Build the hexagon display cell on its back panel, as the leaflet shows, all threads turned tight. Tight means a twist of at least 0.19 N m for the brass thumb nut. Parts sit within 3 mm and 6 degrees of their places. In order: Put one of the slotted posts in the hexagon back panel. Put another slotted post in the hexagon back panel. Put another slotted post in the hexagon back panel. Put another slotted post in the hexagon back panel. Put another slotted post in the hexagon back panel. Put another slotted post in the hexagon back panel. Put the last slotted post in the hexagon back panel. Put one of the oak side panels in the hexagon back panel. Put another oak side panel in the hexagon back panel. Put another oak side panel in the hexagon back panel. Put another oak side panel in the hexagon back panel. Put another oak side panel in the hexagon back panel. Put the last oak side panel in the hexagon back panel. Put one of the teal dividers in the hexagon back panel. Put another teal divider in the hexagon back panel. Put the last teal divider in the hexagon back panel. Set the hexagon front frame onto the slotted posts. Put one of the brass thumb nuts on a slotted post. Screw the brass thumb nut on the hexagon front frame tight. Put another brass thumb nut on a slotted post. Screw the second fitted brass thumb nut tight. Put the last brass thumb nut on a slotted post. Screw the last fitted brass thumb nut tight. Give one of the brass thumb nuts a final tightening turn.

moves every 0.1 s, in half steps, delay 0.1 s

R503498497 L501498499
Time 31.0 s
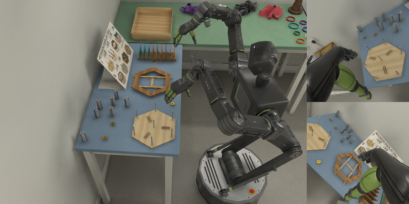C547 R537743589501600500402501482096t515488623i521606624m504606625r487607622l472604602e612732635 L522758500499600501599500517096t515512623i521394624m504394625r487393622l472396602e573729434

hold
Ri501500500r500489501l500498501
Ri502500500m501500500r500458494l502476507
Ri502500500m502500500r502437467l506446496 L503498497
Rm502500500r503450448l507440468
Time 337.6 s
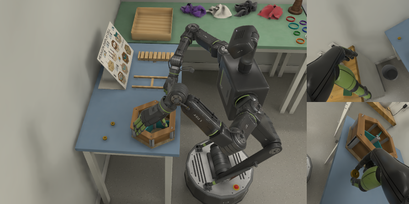C547 R519810553501600500465500406010t515528624i515563625m506544569r490540561l479539555e554758645 L490725428500600500600500510096t515512623i521394624m504394625r487393622l472396602e569725408

R461406477500510500500m500500497r500500497l500500498
R438432465500516500500
R422462454500522500500m500500497r500501498l500501498
R419484453500522500500
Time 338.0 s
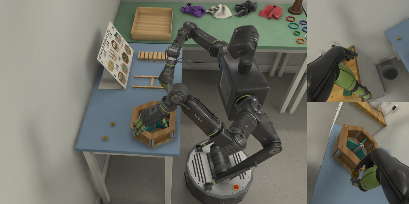C547 R508793546501600500456500410010t515528624i515563625m507544566r491540558l479540553e543753637 L490725428500600500600500510096t515512623i521394624m504394625r487393622l472396602e568725408

R427500459500520500500e453488451
R448516469499516501500m500501498r499501499l500501499e468496464
R468526481500510503500
R486530494
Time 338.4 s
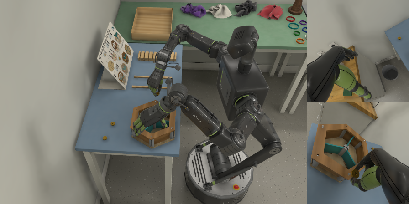C547 R494795538501600500444501417011t515528624i515563625m507544563r490541557l478541552e535752628 L490726427500600500600500510096t515512623i521394624m504394625r487393622l472396602e569725408

R497524500499502501500r500502499l500501499
R501514501
hold
hold
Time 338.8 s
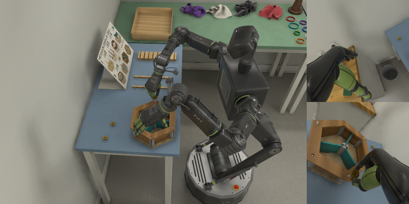C547 R493799537501600500443500418011t515528624i515563625m507545562r490543556l478542551e535754628 L490725428500600500600500510096t515512623i521394624m504394625r487393622l472396602e569725408

hold
R503500503
R501506501
R501508501
R501510501
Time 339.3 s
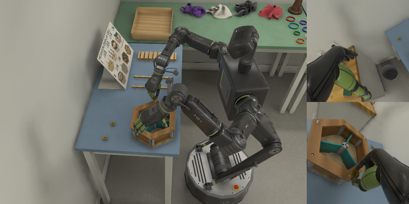C547 R492800537501600500443500418011t515528624i515563625m507545562r490543556l478542551e535755628 L490725428500600500600500510096t515512623i521394624m504394625r487393622l472396602e569725408

R501510501
R501510501
R501508501
R501506501
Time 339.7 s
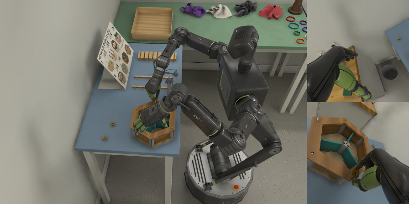C547 R492803537501600500443500418011t515528624i515563625m507545562r490543556l478542551e535756628 L490725428500600500600500510096t515512623i521394624m504394625r487393622l472396602e569725408

R501506501
R501506501
R503506500
R503508500
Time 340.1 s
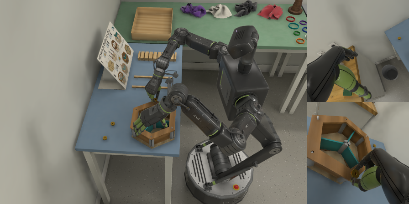C547 R492804537501600500443500418011t515528624i515563625m507545562r490543556l478542551e535757628 L490725428500600500600500510096t515512623i521394624m504394625r487393622l472396602e569725408

R503508500
R501506501
R501504501
hold
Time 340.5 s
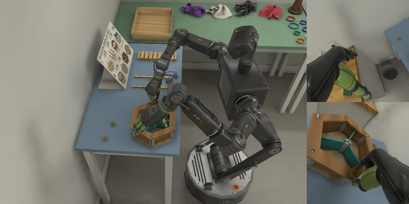C547 R492806537501600500443500418011t515528624i515563625m507545562r490543556l478542551e534758628 L490725428500600500600500510096t515512623i521394624m504394625r487393622l472396602e569725408

hold
Ri502485495
Rt501503499i501498499m500500502r500500501l500500501
Rt500495500i500505500r500499502l500499502
Rt496496500i503504500m500500503r500499503
Rt491499500i509501500l501499502
Rt486504500i513496500m500500502r500500502
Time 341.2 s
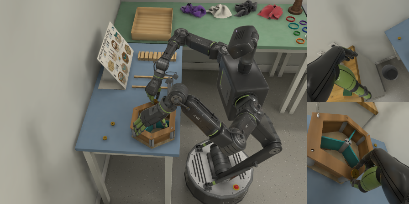C547 R492807537501600500443500418016t513524624i517567625m507545565r490542558l478541553e535758628 L490725428500600500600500510096t515512623i521394624m504394625r487393622l472396602e569725408

Rt487507500i513493500m500500502l501500501
Rt494508500i506492500r500500501l500500501
Rt504512500i498489498m500500502r500500501l500500501
Rt511515498i492485495
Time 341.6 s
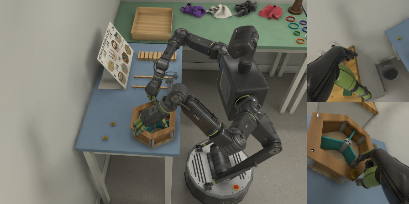C547 R492807537501600500443500418005t500531625i531559625m507545567r490542560l478541554e535758628 L490725428500600500600500510096t515512623i521394624m504394625r487393622l472396602e569725408

Rt512515497i492485494r500500501
Rt514509499i493488496l500500501
Rt514509498i493488495
Rt514510497i493487494
Ri493487494
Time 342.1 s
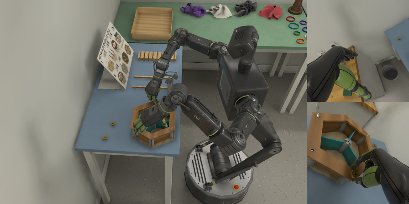C547 R492807537501600500443500418004t504532625i527558626m507545568r490542561l478541555e535758628 L490725428500600500600500510096t515512623i521394624m504394625r487393622l472396602e569725408

Rt513514496i493486494r500500501
Rt513515495
Rt512517495i496485494m500500501
Rt511518494i497484494
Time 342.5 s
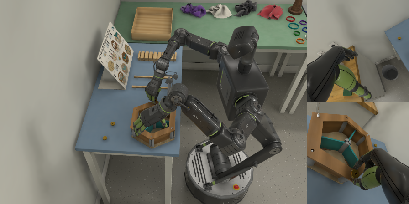C547 R492807537501600500443500418010t510528625i520562626m507545568r490542562l478541555e534758628 L490725428500600500600500510096t515512623i521394624m504394625r487393622l472396602e569725408

hold
Rt502498499i498502499
Rt500495500i500505500
Rt498496500i502504500
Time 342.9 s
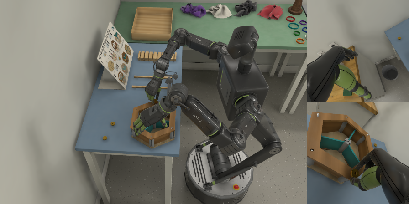C547 R492807537501600500443500418013t516526624i515564625m507545569r490542562l478541555e535758628 L490725428500600500600500510096t515512623i521394624m504394625r487393622l472396602e569725408

Rt493498500i507501500
Rt487503500i512497500
Rt485507500i513494500
Rt491508500i509493500
